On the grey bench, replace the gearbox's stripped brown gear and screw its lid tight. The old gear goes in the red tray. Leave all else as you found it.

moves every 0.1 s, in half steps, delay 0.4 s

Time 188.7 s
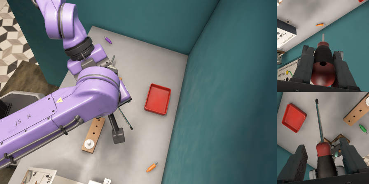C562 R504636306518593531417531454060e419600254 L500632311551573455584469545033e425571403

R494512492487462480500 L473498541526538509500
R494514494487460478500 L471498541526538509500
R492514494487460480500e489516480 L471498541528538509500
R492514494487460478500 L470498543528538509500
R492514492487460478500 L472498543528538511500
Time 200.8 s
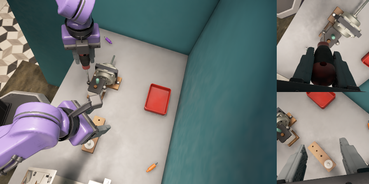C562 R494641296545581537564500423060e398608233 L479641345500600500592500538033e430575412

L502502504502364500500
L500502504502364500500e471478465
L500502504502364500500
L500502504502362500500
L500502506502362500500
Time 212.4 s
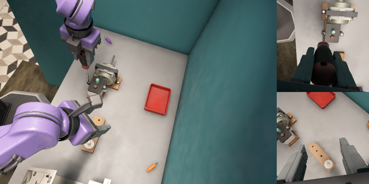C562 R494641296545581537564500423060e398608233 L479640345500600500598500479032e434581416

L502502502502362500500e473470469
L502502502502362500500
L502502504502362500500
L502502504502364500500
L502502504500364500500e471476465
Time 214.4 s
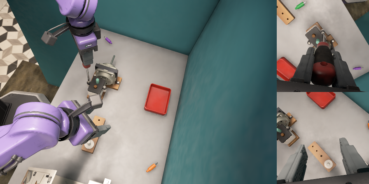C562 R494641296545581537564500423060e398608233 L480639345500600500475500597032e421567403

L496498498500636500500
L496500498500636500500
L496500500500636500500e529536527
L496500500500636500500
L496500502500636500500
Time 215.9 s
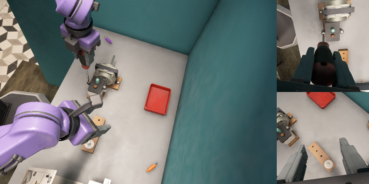C562 R494641296545581537564500423060e398608233 L479640345500600500592500461032e435582416

L504502502502362500500
L502502502502362500500
L502502504502364500500
L502502504502364500500e473472469
L502502504502364500500
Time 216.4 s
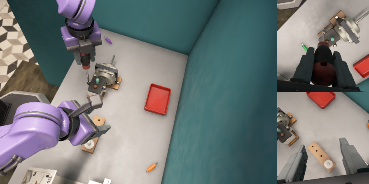C562 R494641296545581537564500423060e398608233 L479640345500600500583500556032e429574411

L502502504502362500500
L500502504502364500500
L500502504502364500500e469480463
L498502504502364500500
L498502504502370500500
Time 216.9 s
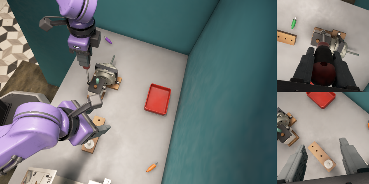C562 R494641296545581537564500423060e398608233 L480640345500600500496500600032e423568405

L498502504502408500500
L500502502502452500500
L500502502
hold
hold
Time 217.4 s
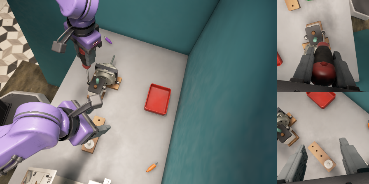C562 R494641296545581537564500423060e398608233 L480640346500600499416500555032e417564397

L500498502
L500492502502508500500
L500492500502546500500
L500492500500590500500e521510527
L500498496500622500500e529516539
L500498498498634500500
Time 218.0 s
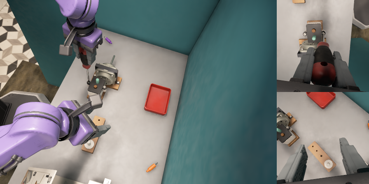C562 R494641296545581537564500423060e398608233 L480640346500600500413500549032e416564396

L500498496500636500500
L500498496498636500500
L498500496500636500500
L498500496500636500500e533528537
L496500498500638500500
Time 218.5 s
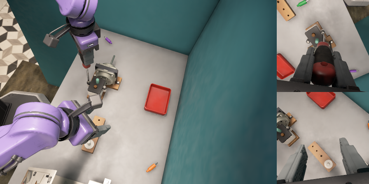C562 R494641296545581537564500423060e398608233 L480639346500600500466500594032e421567403

L498500500500638502500
L498500500500636502500
L496500500500636500500e529538529
L494498500498636500500
L496498502498636500500
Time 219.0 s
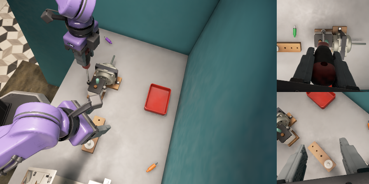C562 R494641296545581537564500423060e398608233 L479639345500600500562500579032e428572410

L496498502500636500500
L496502502500630500500e523540519
L498506502500592500500
L498510500500542500500
L500508500500470500500
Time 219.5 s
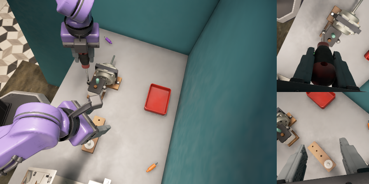C562 R494641296545581537564500423060e398608233 L479639345500600500599500489032e434580416

L500506498500414500500e488478488
L502502498500378500500
L502502498502366500500
L504502500502364502500e475462473
L504502500502362502500
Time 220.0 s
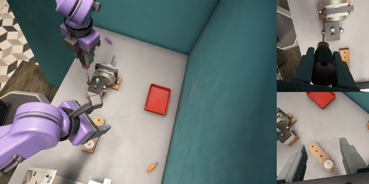C562 R494641296545581537564500423060e398608233 L479640345500600500588500453032e435582417

L504502502500362500500
L502502502502362500500e473468471
L502502504502364500500
L502502504502364500500
L502502504502364500500
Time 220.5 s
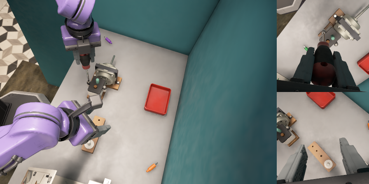C562 R494641296545581537564500423060e398608233 L479640345500600500588500548032e429574411

L502502504502362500500e471478467
L500502504502362500500
L500502504502364500500
L500502504502364500500
L498502504502370500500
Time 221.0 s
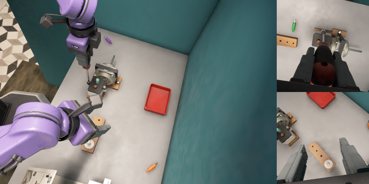C562 R494641296545581537564500423060e398608233 L480640345500600500506500600032e423568405

L498498504502408500500
L498492502502458500500
L500492500502522500500e506502510
L500492500502570500500e519508523
L500496498500600500500
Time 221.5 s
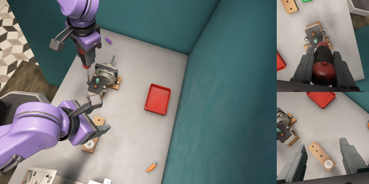C562 R494641296545581537564500423060e398608233 L480640346499600499420500560032e416564397

L502498498500612500500
L502498496498614500500
L500500496498614500500
L498500498498612500500
L498500498500612500500e527522531
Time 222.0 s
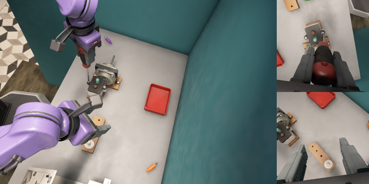C562 R494641296545581537564500423060e398608233 L480639346500600501440499580032e419566401

L498498498500612500500
L498500498500606500500
L498504498500576500500
L498510500500534500500
L500508500500472500500
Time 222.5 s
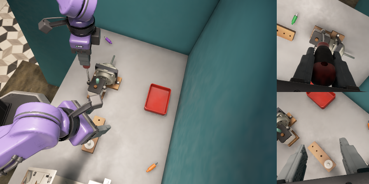C562 R494641296545581537564500423060e398608233 L480639345500600500520500598032e425570407

L500506502500422500500e487488484
L502502502500392500500
L502502502500380500500
L502502502500378500500
L500502504502376500500e473480467
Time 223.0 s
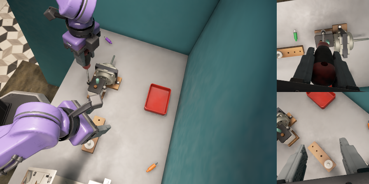C562 R494641296545581537564500423060e398608233 L480640345500600500548500588032e426571408

L500502504502378500500
L500502504502378500500
L500502504502378500500
L498502504502384498500
L498502504502418498500
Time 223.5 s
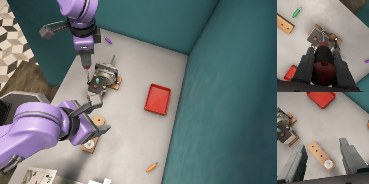C562 R494641296545581537564500423060e398608233 L480640346500600500463500593032e420566402

L498502502502456498500
hold
hold
hold
L500496502
